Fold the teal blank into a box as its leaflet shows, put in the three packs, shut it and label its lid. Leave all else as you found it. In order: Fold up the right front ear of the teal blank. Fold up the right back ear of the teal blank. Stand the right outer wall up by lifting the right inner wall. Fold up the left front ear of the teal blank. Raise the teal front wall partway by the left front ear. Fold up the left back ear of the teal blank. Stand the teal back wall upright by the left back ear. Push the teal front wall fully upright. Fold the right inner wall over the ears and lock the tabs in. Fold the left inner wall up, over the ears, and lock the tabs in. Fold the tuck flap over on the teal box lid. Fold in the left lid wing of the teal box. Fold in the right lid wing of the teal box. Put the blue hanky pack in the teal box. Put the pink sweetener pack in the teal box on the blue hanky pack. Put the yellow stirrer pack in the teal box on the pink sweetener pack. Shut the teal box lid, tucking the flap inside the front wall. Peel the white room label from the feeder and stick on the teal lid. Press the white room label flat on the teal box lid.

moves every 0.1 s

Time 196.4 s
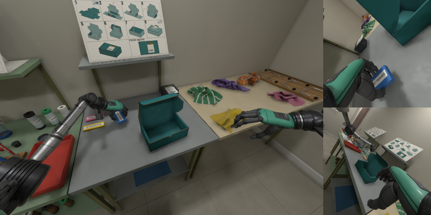C539 R582593326456588518418453532070t515504624i521589625m504589625r487590622l473592608e626545232 L434624380492598520417504445048t515487624i521423625m504424625r487427621l472428609e407581278 E504538

L508489491499481501500
L509490491499480501500
L510491488499480501500
L513490477500481501500
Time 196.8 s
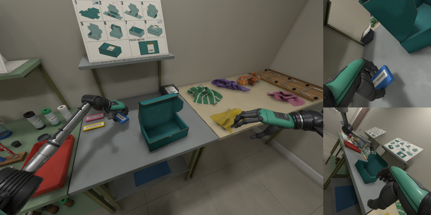C539 R582593326456588518418453532070t515504624i521589625m504589625r487590622l473592608e626545232 L437620375485598515436502423048t515487624i521423625m504424625r487427621l472428609e404584272 E504538

L517488465501481500500
L520487456503481499500e495516468
L521488453503481499500
L522489452503481499500
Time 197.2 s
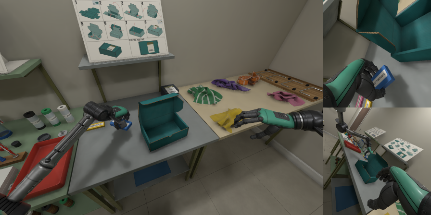C539 R582593326456588518418453532070t515504624i521589625m504589625r487590622l473592608e626545232 L446614356482597515459506409048t515487624i521423625m504424625r487427621l472428609e402590259 E504538

L522489452502480499500
L522490452502480499500
L522490453503481499500t499487498r501500500
L523490456503481499500
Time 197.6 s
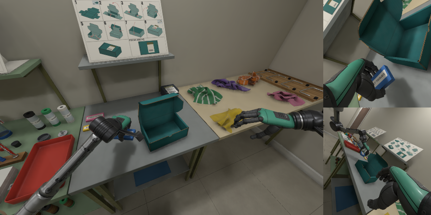C539 R582593326456588518418453532070t515504624i521589625m504589625r487590622l473592608e626545232 L455610336480597515487512402048t515487624i521423625m504424625r488426621l472428609e406596249 E504538

L526491460502481499500
L534493471505483499500
L543495483508485501500
L550498497511486502500
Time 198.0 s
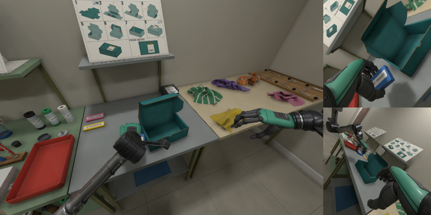C539 R582593326456588518418453532070t515504624i521589625m504589625r487590622l473592608e626545232 L471607326476595519511522403048t514487624i521423625m504424625r488426621l472428609e420603248 E504538

L553499510512488502500
L551501522509490502500
L547503530505491502500
L541505537503492501500
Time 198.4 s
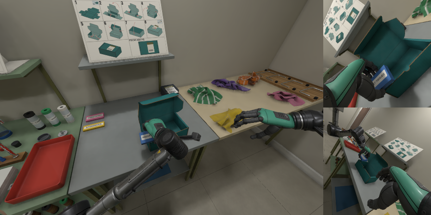C539 R582593326456588518418453532070t515504624i521589625m504589625r487590622l473592608e625545232 L489607334470592526524533409048t514487624i521423625m504424625r488426621l472428609e442604258 E504538

L537507542502493500500e539482536
L535508544501493500500e531473545
L532507541501493500500e527468544
L519504526e517478527
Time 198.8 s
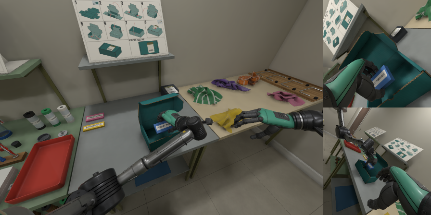C539 R582593326456588518418453532070t515504624i521589625m504589625r487590622l473592608e626545232 L505610351466591525533536413048t514487624i521423625m504424625r488426621l472428609e458593275 E504538

hold
hold
hold
hold
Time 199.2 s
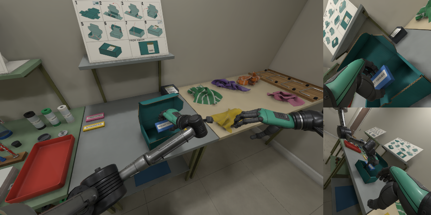C539 R582593326456588518418453532070t515504624i521589625m504589625r487590622l473592608e626545232 L506611354466591524534536413048t514487624i521423625m504424625r488426621l472428609e459591277 E504538

hold
L500501501
L500501501
hold
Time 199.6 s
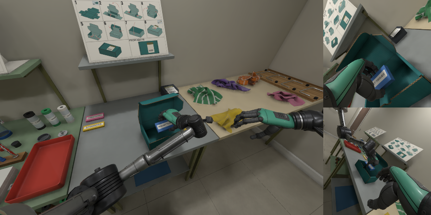C539 R582593326456588518418453532070t515504624i521589625m504589625r487590622l473592608e625545232 L506611354466591524534536413048t514487624i521423625m504424625r488426621l472428609e458591277 E504538

hold
L496509510494498497500e500493510
L493520519488496494500e499485518
L493528520486495493500e498484519
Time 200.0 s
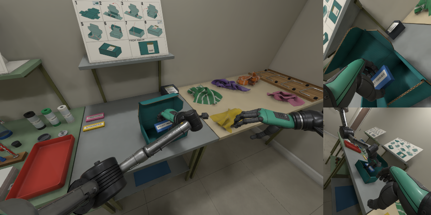C539 R582593326456588518418453532070t515504624i521589625m504589625r487590622l473592608e625545232 L504617359471595513539524411048t514487624i521423625m504424625r488426621l472428609e458589281 E504538

L495533514488496493500e498486515
L496537508489497494500t501487499r499500500e498490511
L497536504491498495500e499491509
L499527502494499497500e499494506
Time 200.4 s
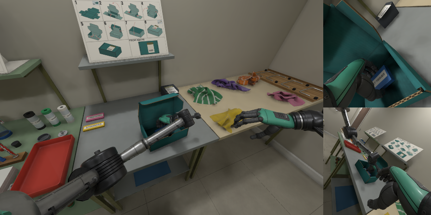C539 R582593326456588518418453532070t515504624i521589625m504589625r487590622l473592608e625545232 L503633361478597496545507411048t515487624i521423625m504424625r487426621l472428609e458583286 E504538

L500514501e499497504
L500505500e498499501
hold
hold
hold
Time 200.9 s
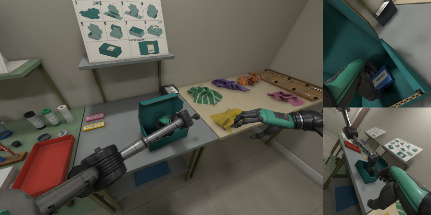C539 R582593326456588518418453532070t515504624i521589625m504589625r487590622l473592608e625545232 L503634361479598496545506411048t514486624i521423625m504424625r487426621l472428609e458582288 E504538

L499502500t501491499i500505500m501504499
L499500499t500497500i500502500m500501500e497499502
L500498499t500501500i500499500m500499500r500499500l500499500e495497504
L500493499501500500500t500501500i500499500m500499500r500498500l500498500e494495505
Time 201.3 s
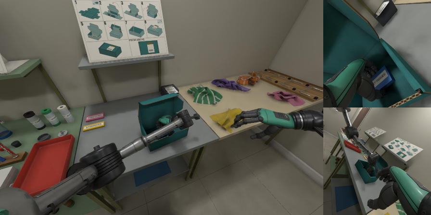C539 R582593326456588518418453532070t515504624i521589625m504589625r487590622l473592608e625545232 L503634361478598495545506411050t514488624i521423626m504423626r487426621l472428609e457581288 E504538

L501473498506501502500t500501500i500498500m500498500r500497500l500497500e488491509
L501454494511503505500t500502500i500498500m500498500r500497500l500497500e484490511
L501450484514504507500t500505500i500494500m500493500r500493500l500493500e483496507
L499456473515503508500t500507500i500491500m500490500r500488500l500484500e482501502
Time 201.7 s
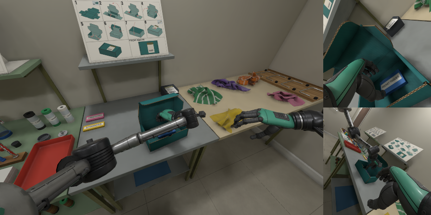C539 R582593326456588518418453532070t515504624i521589625m504589625r487590622l473592608e625545232 L503616357472595513540524411059t514492624i521418626m504417626r487419621l472421609e451579292 E504538

L492466463514502505500t500505500e477507497
L486474456511502500500e476525480
L478482451508501495500e478545457
L471488451506500492500t501500500e478548444
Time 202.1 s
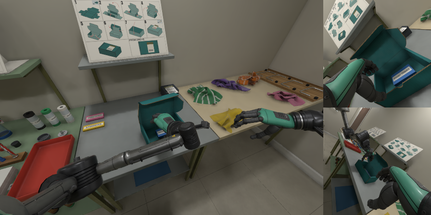C539 R582593326456588518418452532070t515504624i521589625m504589625r487590622l473592608e625545232 L497606339475593528538536415069t514495624i521412626m504411626r487411621l473411609e441589283 E504538

L462493457505499491500e471538442
L455497466503499492500e466528442
L448505482499499494500e467520444
L445511499496499496500e467510454
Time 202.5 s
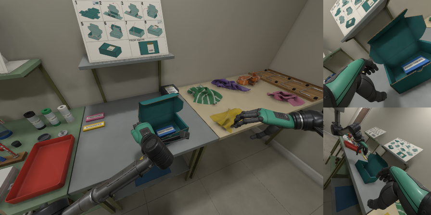C539 R582593326456588518418452532070t515504624i521589625m504589625r487590622l473592608e625545232 L481605328485594530542534416069t515495624i521412626m504411626r487411621l473411609e427602259 E504538

L445514510495500498500
L447514516495500498500
L450512524495501499500
L453509531496502499500
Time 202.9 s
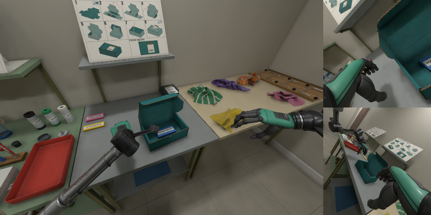C539 R582593326456588518418453532070t515504624i521589625m504589625r487590622l473592608e626545232 L456612336489597522542525413069t515495624i521412626m504411626r487411621l473411609e413599249 E504538

L457506537497502499500
L461505540498503499500e483487511
L463504543498503499500e486487515
L463504543498503499500e490488517
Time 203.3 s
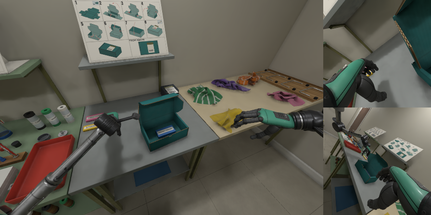C539 R582593326456588518418453532070t515504624i521589625m504589625r487590622l473592608e626545232 L439614353492598518539520410069t515495624i521412626m504411626r487411621l473411609e405594253 E504538

L463504543498503499500e493489518
L462504542498503499500e494488519
L460505540499502500500
L457506537500501500500
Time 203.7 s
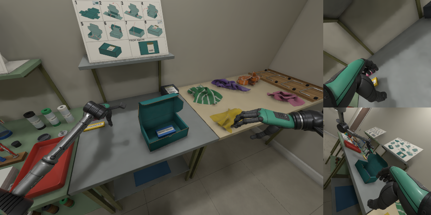C539 R582593326456588518418453532070t515504624i521589625m504589625r487590622l473592608e626545232 L422617370494599516536517408069t515495624i521412626m504411626r487411621l473411609e403589261 E504538

L455508533500501500500
L453508530
L453508529
L453508529501500501500
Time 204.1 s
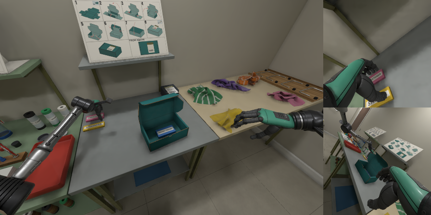C539 R582593326456588518418453532070t515504624i521589625m504589625r487590622l473592608e626545232 L402620384494599516536517408069t515495624i521412626m504411626r487411621l473411609e401584268 E504538

L452509528
L456509526501500501500
L473505516
L491502506
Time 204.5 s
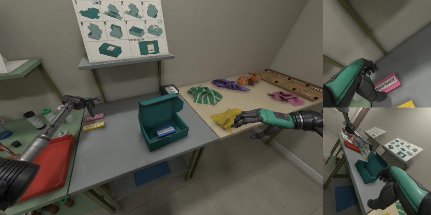C539 R582593326456588518418453532070t515504624i521589625m504589625r487590622l473592608e626545232 L387623392494598517536518408069t515495624i521412626m504411626r487411621l473411609e403578276 E504538

hold
hold
hold
hold
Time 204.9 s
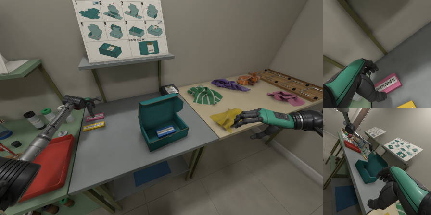C539 R582593326456588518418453532070t515504624i521589625m504589625r487590622l473592608e625545232 L387622392493598517536518408069t515495624i521412626m504411626r487411621l473411609e403578277 E504538

L501500500
hold
hold
hold
L500514501495500498500
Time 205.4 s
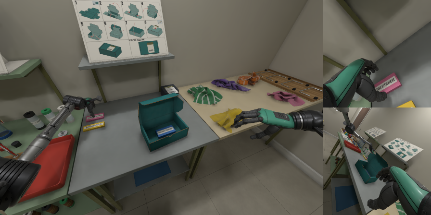C539 R582593326456588518418453532070t515504624i521589625m504589625r487590622l473592608e625545232 L387623392493598516536517408069t515495624i521412626m504411626r487411621l473411609e403578277 E504538

L500528502490500496500
L500529502489500496500
L500522501492500497500
L500515500
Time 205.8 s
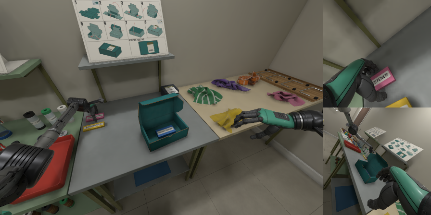C539 R582593326456588518418453532070t515504624i521589625m504589625r487590622l473592608e625545231 L387635392499600502536503407069t515495624i521412626m504411626r487411621l473411609e409575285 E504538

L500509499499500500500
hold
hold
hold
